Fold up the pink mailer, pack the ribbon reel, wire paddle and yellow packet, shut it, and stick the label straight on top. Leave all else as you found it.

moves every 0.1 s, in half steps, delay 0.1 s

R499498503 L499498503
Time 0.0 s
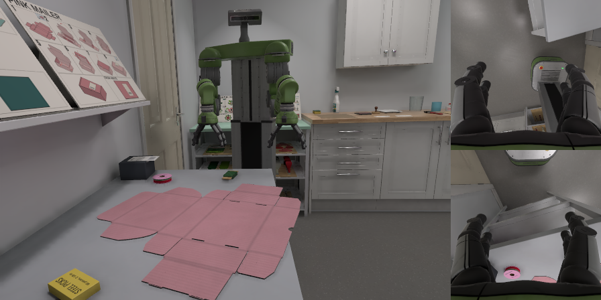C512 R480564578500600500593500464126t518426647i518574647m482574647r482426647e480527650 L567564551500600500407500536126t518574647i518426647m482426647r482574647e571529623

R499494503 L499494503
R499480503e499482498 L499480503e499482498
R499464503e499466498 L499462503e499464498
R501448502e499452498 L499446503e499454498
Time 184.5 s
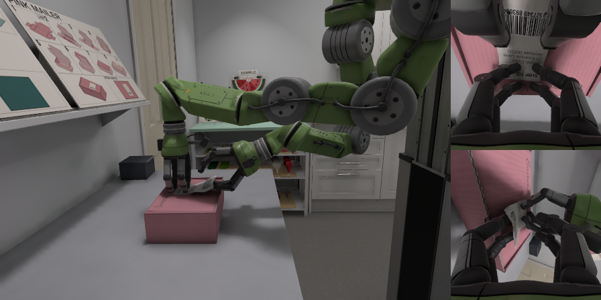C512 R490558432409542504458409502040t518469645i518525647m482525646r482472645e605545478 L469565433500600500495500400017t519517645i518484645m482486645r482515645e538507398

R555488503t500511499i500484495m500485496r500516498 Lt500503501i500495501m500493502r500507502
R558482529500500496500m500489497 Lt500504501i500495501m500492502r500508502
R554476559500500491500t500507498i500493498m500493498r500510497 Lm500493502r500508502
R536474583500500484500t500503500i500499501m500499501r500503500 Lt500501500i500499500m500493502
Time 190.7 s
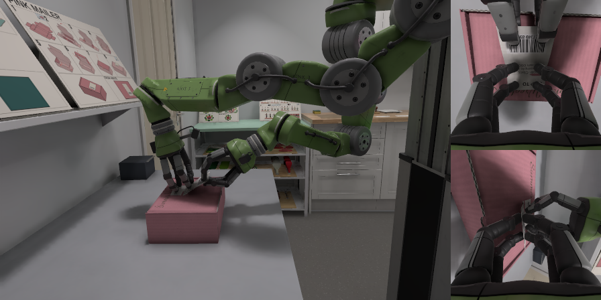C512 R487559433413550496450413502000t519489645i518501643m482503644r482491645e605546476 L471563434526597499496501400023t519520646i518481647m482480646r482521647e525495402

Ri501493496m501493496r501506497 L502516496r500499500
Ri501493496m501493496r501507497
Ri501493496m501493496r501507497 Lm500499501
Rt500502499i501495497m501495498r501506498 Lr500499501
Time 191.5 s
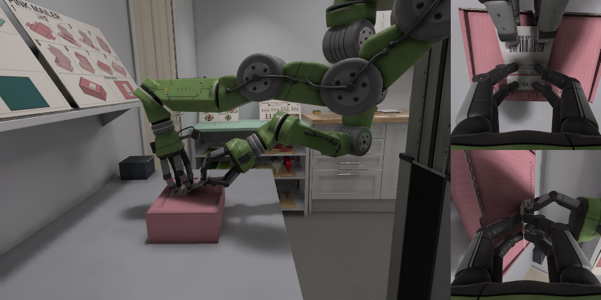C512 R487559433413550496450413502000t519488645i518502643m482503644r482489645e604546475 L471564434525597499496500400024t519520646i518480646m482480646r482520646e525496402

R503494498t500498500i500503500m500503500r500498500
Rt500494500i500509501m500509501r500494500 Lr500499502
R503496498t500490500i500516503m500515502r500489500
Rt500489500i500516503m500515502r500489500
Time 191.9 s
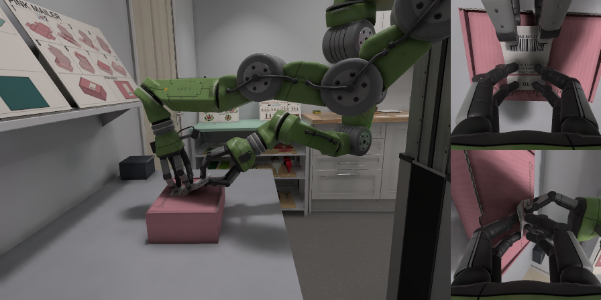C512 R487558433413550496450413502010t519482646i518508643m482509644r482483646e604546475 L471563434525597499496500400024t519520646i518480647m482480646r482520646e525496402

R503498498t500491500r500491500 Lr500499501
Ri500506501m500506501r500495499
Rt500499500i500499500m500500501r500500499
R506500499t500506499i500493499m500493499r500509498
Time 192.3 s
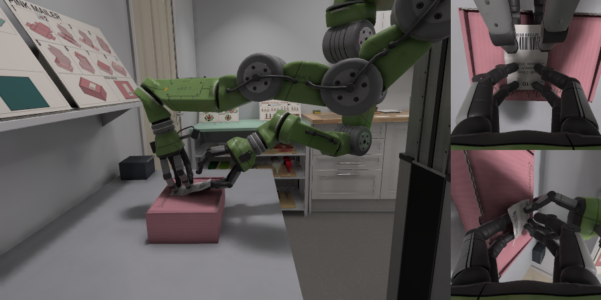C512 R487558433413549496451413502034t518471646i518521646m482522646r482472647e604545476 L471563434525597499496500400024t519520646i518480647m482480647r482520647e525495402

R508500498t500510498i500487496m500487496r500516496
R509500500t500511498i500488496m500487496r500516496
R511500499t500508498i500491497
R512500498t500504499i500497500m500498500r500507498
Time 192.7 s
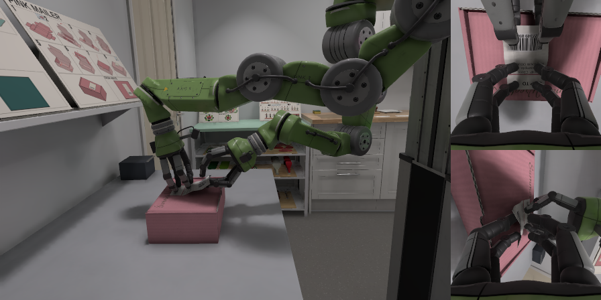C512 R488558433413549496451413502013t518480645i518509643m482510643r482483645e605545476 L471563434525597499496500400024t519520646i518480647m482480647r482520647e525495402

R515498498t500502500i500501502m500501502r500504499 Lm500498501
Rt500501501i500503503m500503503r500502500
R513496499t501501500i500503502r500501500
R513498499
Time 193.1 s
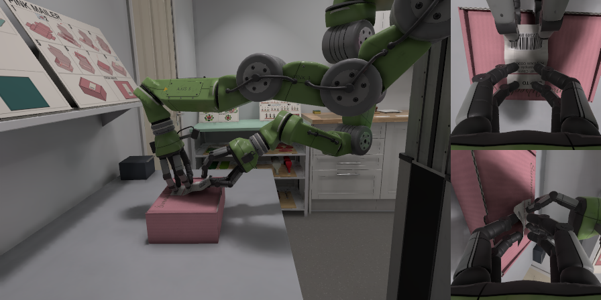C512 R489558432413549496450413502012t518482646i518509645m482510645r482484647e606545477 L471563434525597499496500400024t519520646i518480647m482481646r482519646e525495402

R513500499t500495501i500513502m500512502r500494500 Lr500501501
R513500499m500512501r500493500
R509502500r500494500 Lr500502501
R509502500 Lm500497502
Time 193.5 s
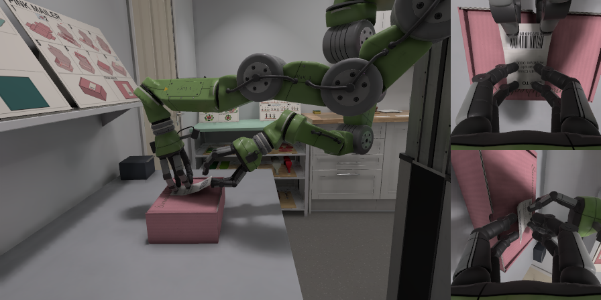C512 R492558432413550496450413502026t518478647i518520647m482520647r482478647e607545478 L471564434525597499496500400024t519520646i518480647m482480646r482519646e525496402

R511502499i500502500
Lr500502501
hold
R500500500
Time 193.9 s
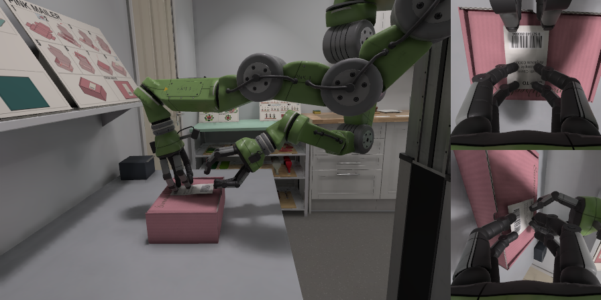C512 R493559432413550496450413502030t518477647i518523647m482523647r482477646e608545479 L471564434525597499496501400024t519520646i518480647m482481646r482519646e525496402

Lm500496502
Lr500502502
Lr500503502
R499500498 Lm500495502
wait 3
R535488510 L505502497t500504500i500496500m500490501r500509501e500506500
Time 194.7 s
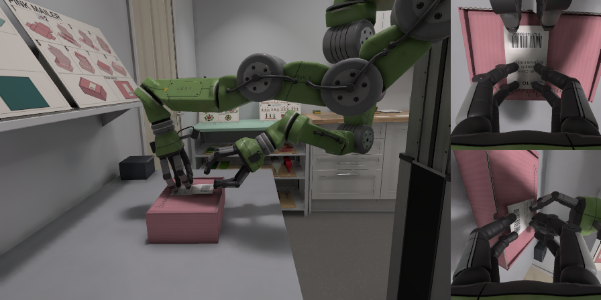C512 R493559432413550496450413502030t518477647i518523647m482523647r482477646e608545479 L471563434525597499496500400024t519520646i518480647m482481646r482519646e525496402

R568476526 L508488498499500498500m500489501r500510501e506508499
R572468551500500496500 L513486499499502514500i500496500m500488501r500511501e539524492
R556466574500500491500e569474525 L519490501501502534500m500497500r500503500e574548481
R537466589500502484500e560494484 L529504498503500542500t500501500m500503499r500498499
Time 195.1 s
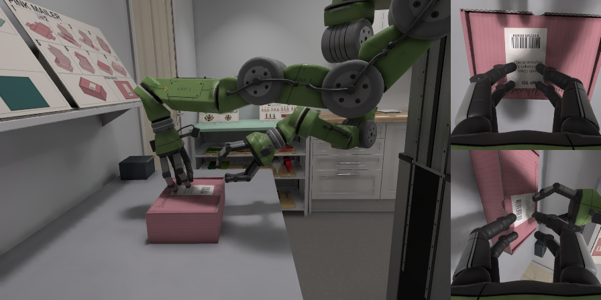C512 R502555437414551496449414502030t518477647i518523647m482523647r482477646e616540486 L471562434522598499496500400031t519524646i518476647m482471647r482528647e528498401

R524470595499502478500e534512446 L529516495501500538500m500505499r500496499
R509462594499502473500e502504423 L516518496500500525500
R504468588500500472500e476500424 L504526495
R500478557501498481500 L497518499
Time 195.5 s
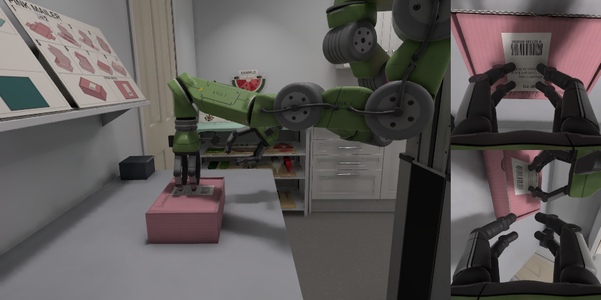C512 R509549457422563496437422503030t518477647i518523647m482523647r482477646e625540478 L476564434496600500495500400033t519525646i518475647m482474647r482526647e544511396

L499510498m500501500
L502500499
R500498500500502500500 L505490497t500498500i500503500m500504500r500496500
L521490497t500494499i500508498m500509498r500491498
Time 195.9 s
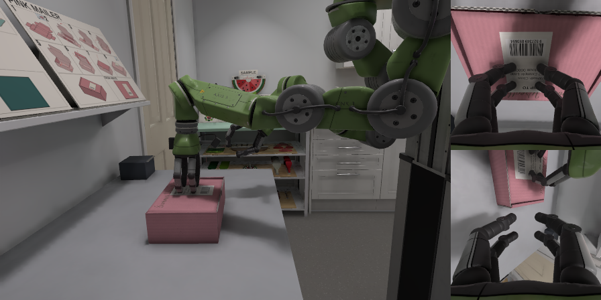C512 R509546464428569495431428502030t518477647i518523647m482523647r482477646e622539472 L475565434496600500495500400033t519525646i518476646m482475646r482525646e544511396

L537498497t500500501i500499500m500499500r500500501
L533510497t500502501m500497501r500503501
L516518496m500495501
R502500499 L503514498i500498501r500502500
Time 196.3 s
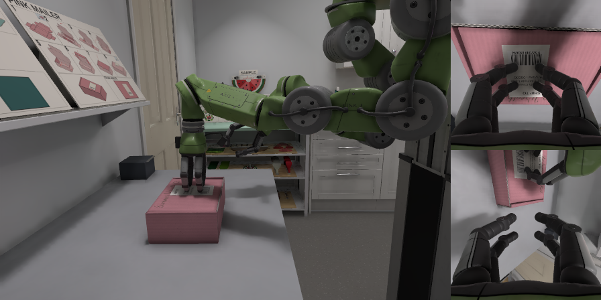C512 R508546464428569495431428503030t518477647i518523647m482523647r482477646e622539472 L480565433496600500495500400029t519523647i518478646m482478646r482522647e549513395

Lt500501500r500502500
L502500499i500499501
L503490498t500501500i500498501r500502500
L520492498r500501500
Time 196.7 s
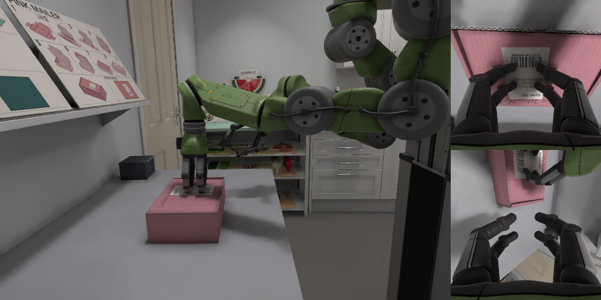C512 R509546464428569495431428503030t518477647i518523647m482523647r482477646e622539472 L480565433496600500495500400031t519524647i518477646m482476646r482524647e549513395

L536498498
L533510497
L516516496
L503514498
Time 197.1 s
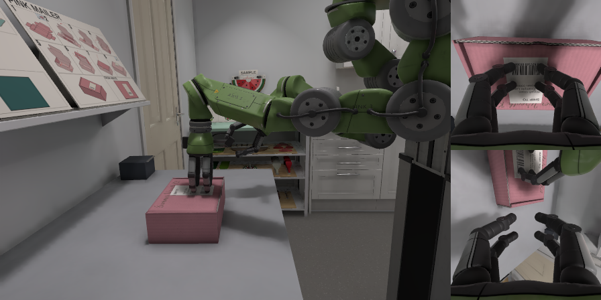C512 R508546464428569495431428503030t518477647i518523647m482523647r482477646e622539472 L485565433496600500495500400033t519525647i518475647m482476646r482525647e553514394

hold
hold
Li500500501r500499500
hold
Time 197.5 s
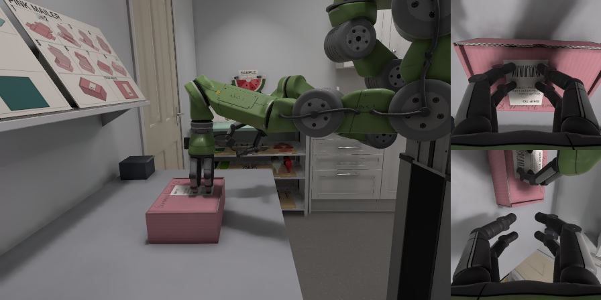C512 R509546464428569495431428503030t518477647i518523647m482523647r482477646e622539472 L485565433496600500495500400033t519525646i518476646m482476646r482525646e553514393

hold
L499474489500500500500t500507500i500492501m500492500r500506500
L498438476499500503500t500510500i500488501m500488500r500510500
L489426449499500507500t500508500i500491500m500491500r500509500
L489450419500500509500t500503500i500497500m500497500r500504500e514502467
Re500500500 L485466400501500511500e516522459
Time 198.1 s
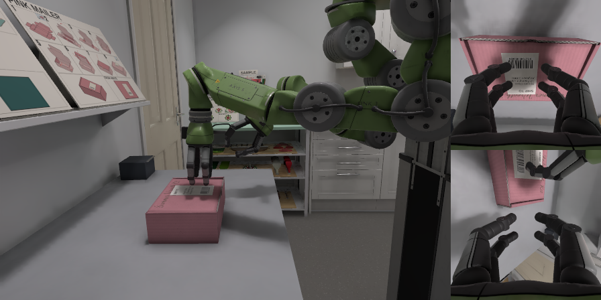C512 R508546464428569495431428503030t518477647i518523647m482523647r482477646e622539472 L484556429494600500495500400051t519533647i518466647m482466646r482533647e554510391

L485474396500500512500
L483476397500500512500
L483480397499500510500
L484480399499500510500
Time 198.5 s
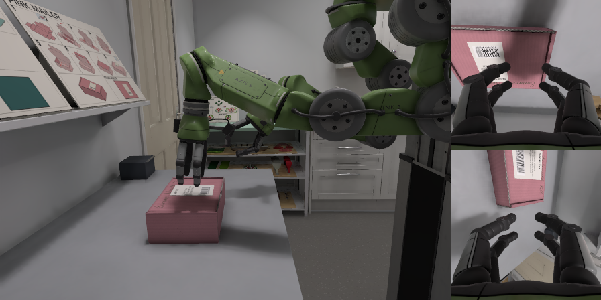C512 R509546464428569495431428503030t518477647i518523647m482523647r482477646e622539472 L481550408486599501495501400051t519534647i518467647m482467646r482534646e558514383

L486480407499500510500
L492488438
L498494476499498503500
hold
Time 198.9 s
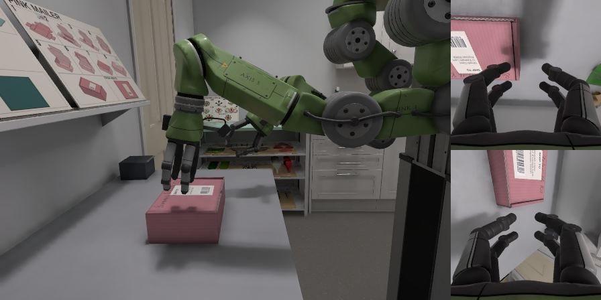C512 R508546464428569495431428503030t518477647i518523647m482523647r482477646e622539472 L477547390480598501495500400051t519534647i518467647m482467646r482534646e560515377

hold
hold
hold
L502498499
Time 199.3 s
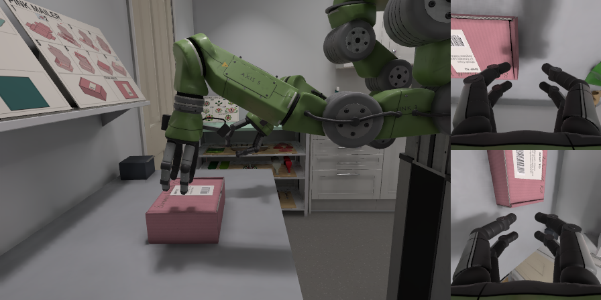C512 R508546464428569495431428503030t518477647i518523647m482523647r482477646e622539472 L477547390480598501496500400051t519534647i518467647m482467646r482534646e560515377

Le496516500
hold
Le497518502
hold
